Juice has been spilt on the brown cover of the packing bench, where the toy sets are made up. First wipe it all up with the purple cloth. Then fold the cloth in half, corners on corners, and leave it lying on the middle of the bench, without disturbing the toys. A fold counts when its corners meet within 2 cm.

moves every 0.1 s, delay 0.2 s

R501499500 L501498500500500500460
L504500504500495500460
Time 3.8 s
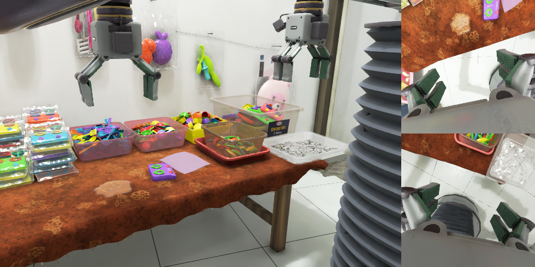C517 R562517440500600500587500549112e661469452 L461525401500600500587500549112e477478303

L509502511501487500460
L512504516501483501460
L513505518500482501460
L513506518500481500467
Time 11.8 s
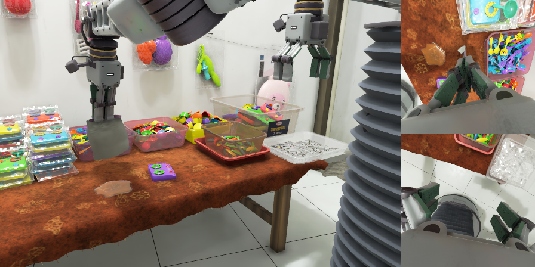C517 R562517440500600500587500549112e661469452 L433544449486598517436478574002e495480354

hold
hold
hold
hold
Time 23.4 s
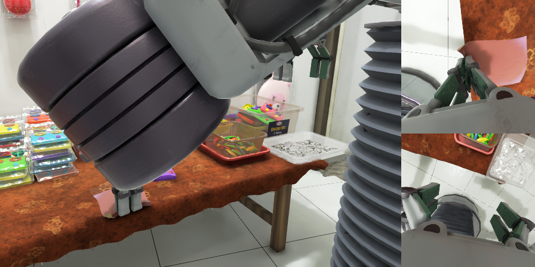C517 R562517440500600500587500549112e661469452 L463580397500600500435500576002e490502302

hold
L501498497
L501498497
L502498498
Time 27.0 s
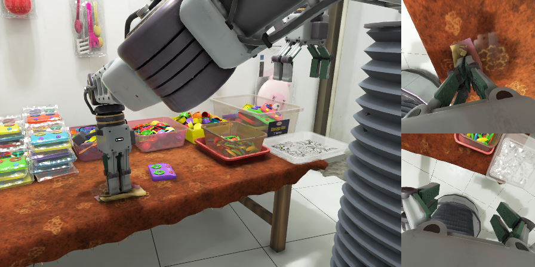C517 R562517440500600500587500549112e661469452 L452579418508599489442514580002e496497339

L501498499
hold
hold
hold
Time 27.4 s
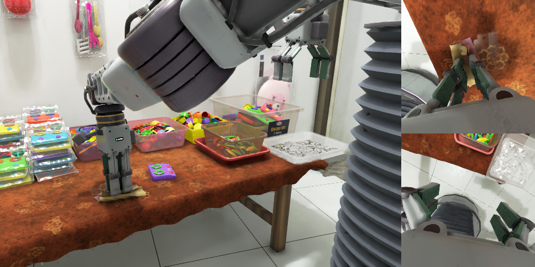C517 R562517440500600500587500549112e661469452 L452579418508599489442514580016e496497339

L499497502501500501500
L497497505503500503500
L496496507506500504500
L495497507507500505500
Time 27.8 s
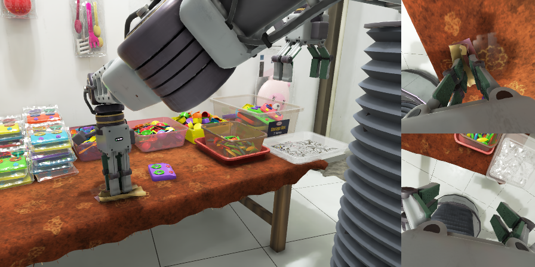C517 R562517440500600500587500549112e661469452 L452579419506599491442511580016e495497339

L494495507506500505500
L494491507504500503500
L494485505
L495478503e495490502
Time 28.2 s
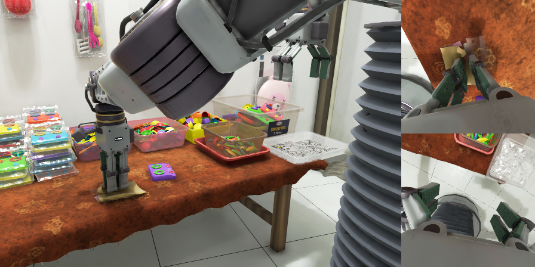C517 R562517440500600500587500549112e661469452 L449577423500600499441501581016e494498336

L493471498
L490466491
L487464483
L484465475
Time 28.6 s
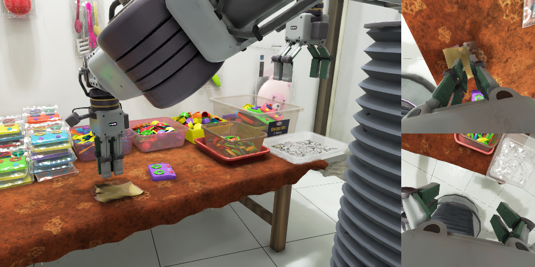C517 R562517440500600500587500549112e661469452 L446568422500600500441500581016e492495335

L488474476
L495488488
hold
L501498500500500500500
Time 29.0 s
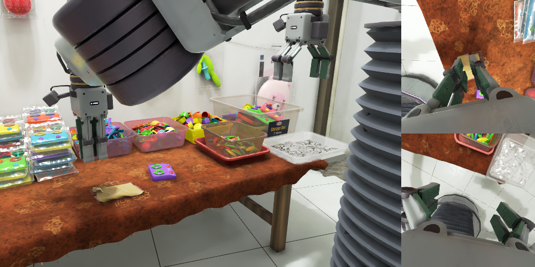C517 R562517440500600500587500549112e661469452 L440556413500600500441500581016e486492324

hold
hold
L513512504500501500484
L524525509500502500500
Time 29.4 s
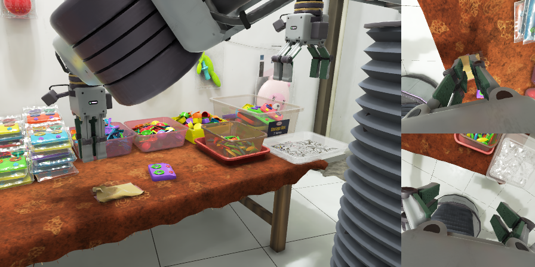C517 R562517440500600500587500549112e661469452 L440556413500600500441500581016e486492324

L525534509
L518535506500501501500
L510534502
L504529500
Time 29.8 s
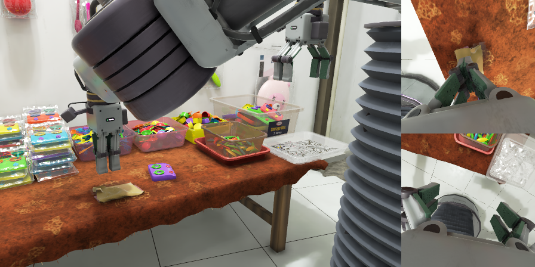C517 R562517440500600500587500549112e661469452 L449570417500600500443500582000e490498326

L502519498
L503510496501499500500e501501501
L504502494500497500500
L505499492500496500500
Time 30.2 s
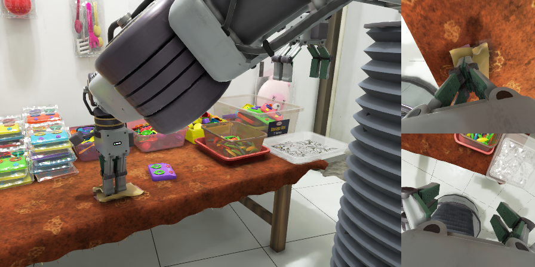C517 R562517440500600500587500549112e661469452 L450580417500600500443500582000e493500328

L505498491500496500500
L505498492500496500500
L505498492500496500500
L505498492500497500500
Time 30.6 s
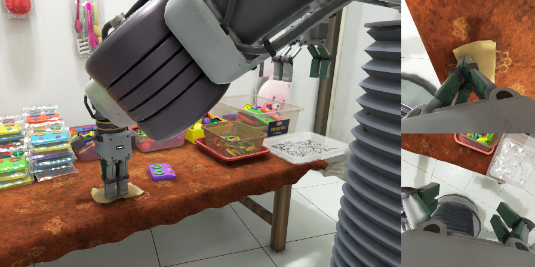C517 R562517440500600500587500549112e661469452 L452580413500600500438500579000e492501323

L503494495500498500500
L502490498
L501486499
L500483500
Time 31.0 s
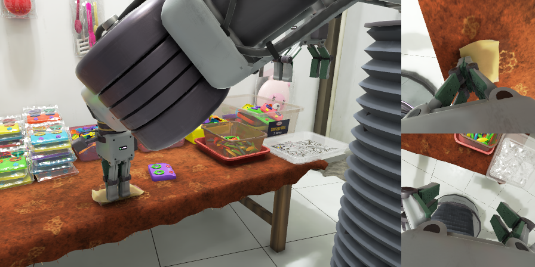C517 R562517440500600500587500549112e661469452 L454578411500600500435500576000e491501320

L499479503
L498475507
L494473513
L490473520
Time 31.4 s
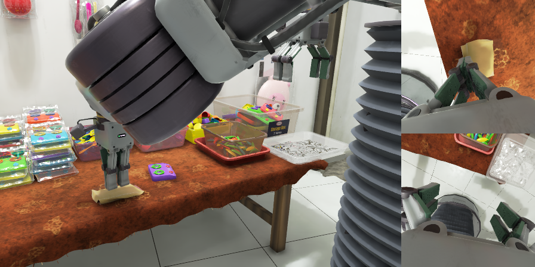C517 R562517440500600500587500549112e661469452 L453570413500600500436500576000e490499320

L486476528500501500500
L483480531500502500500
L484486528500502501500
L486491524500502501500
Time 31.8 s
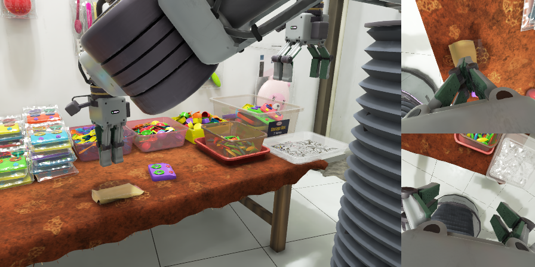C517 R562517440500600500587500549112e661469452 L446561424501600500437501577000e491494334

L488494521501503501500
L491495518
L496496509500501501500
L499497502
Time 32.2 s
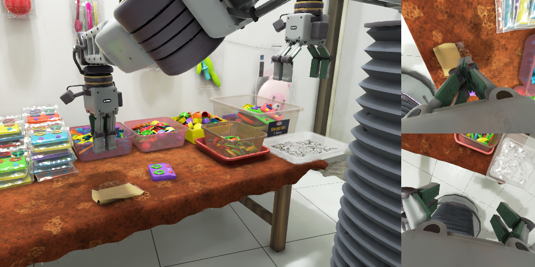C517 R562517440500600500587500549112e661469452 L441559433501600500439500579000e494486349

hold
hold
hold
hold
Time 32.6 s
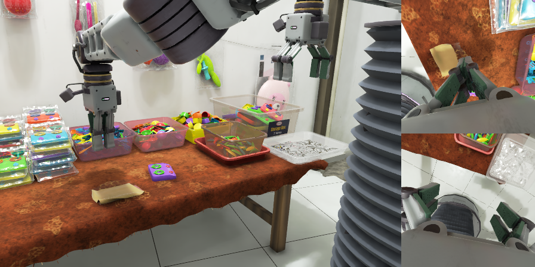C517 R562517440500600500587500549112e661469452 L440558434500600500439500580000e495485351

L502498499
L502498498
hold
hold
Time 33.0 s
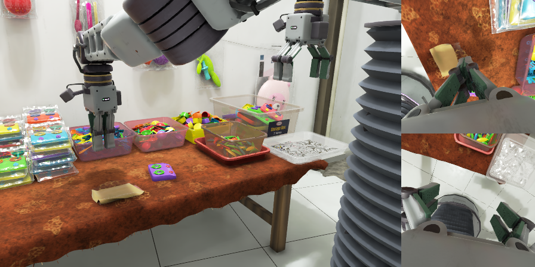C517 R562517440500600500587500549112e661469452 L440559434500600500439500580000e495485350

L508502491
L515506482500501500500
L516510476e491519467
L517516476e493516468
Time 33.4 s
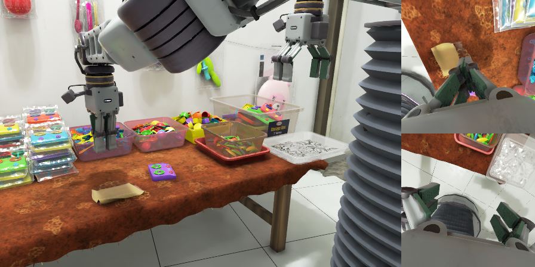C517 R562517440500600500587500549112e661469452 L442560431500600500440500580000e494487348

L519524474500501500500
L515531481
L508534490
L504529496
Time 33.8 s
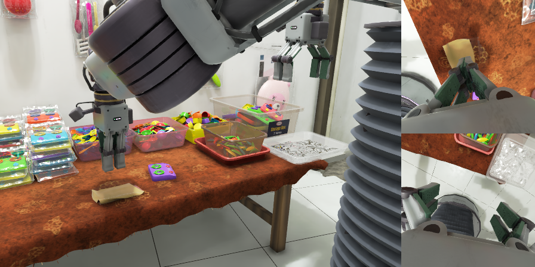C517 R562517440500600500587500549112e661470452 L450569421499600500441499581000e491496332

L503519498
L504508497
L505501494
L505498494
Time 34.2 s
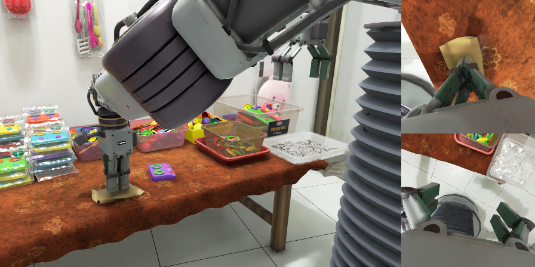C517 R562517440500600500587500549112e661469452 L451580420500600500441500581000e494500331

L505498494
L506498495
L505498495
L503498497
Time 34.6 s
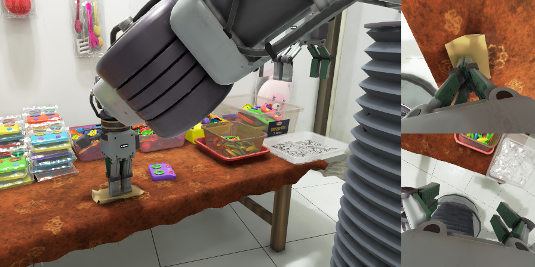C517 R562517440500600500587500549112e661469452 L454581417499600500441500581000e493501328

hold
hold
hold
hold
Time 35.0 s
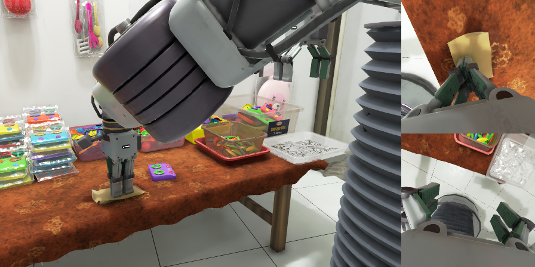C517 R562517440500600500587500549112e661469452 L454581416499600500441500581000e493502326

hold
hold
L500498500
hold
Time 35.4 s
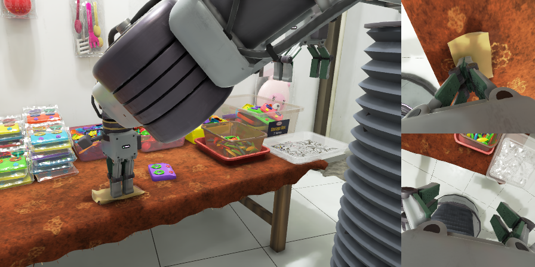C517 R562517440500600500587500549112e661469452 L454581416500600500441500581000e493502326

hold
L498496503
L494494505
L493495507
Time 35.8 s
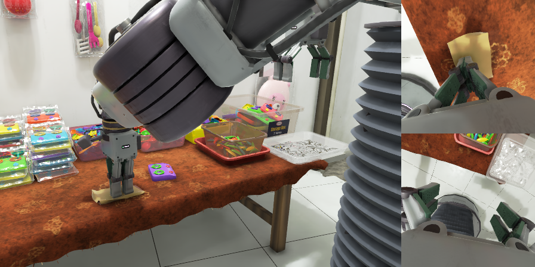C517 R562517440500600500587500549112e661470452 L454580417500600500441500581000e493502327

L494499506
L497502504
L499502501
hold
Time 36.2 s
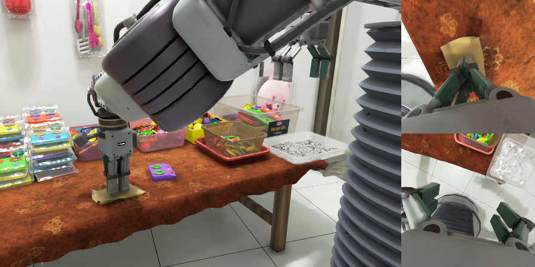C517 R562517440500600500587500549112e661469452 L451581419500600500441500581000e494500331

hold
hold
L503500497
L504500496
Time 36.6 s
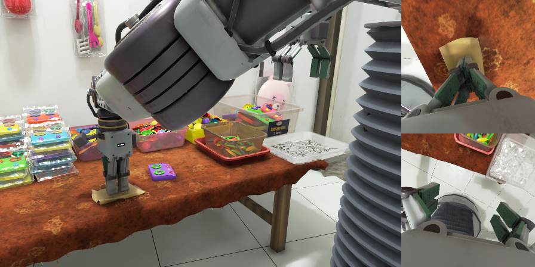C517 R562517440500600500587500549112e661469452 L451581420500600500441500581000e494500331

L505500495
L505500494
L506500494
L506500494
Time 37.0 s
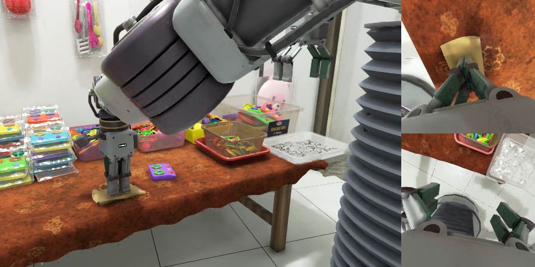C517 R562517440500600500587500549112e661470452 L452581418499600500441499581000e494501329

L506500495
L505500495
hold
hold
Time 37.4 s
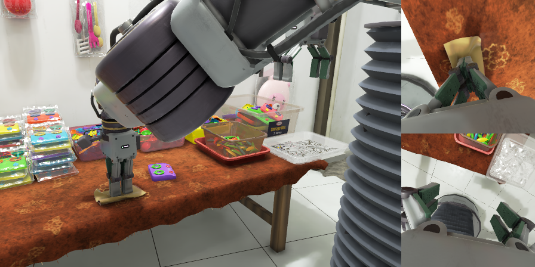C517 R562517440500600500587500549112e661470452 L454581417499600500441499581000e493502327

hold
hold
L502496498
L501493498
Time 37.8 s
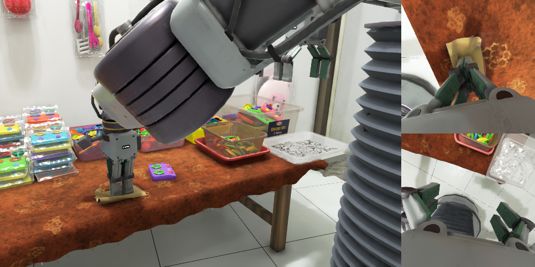C517 R562517440500600500587500549112e661470452 L454581416499600500441499581000e493502326

L500491499
L501489500
L501488500
L501487499e496494500
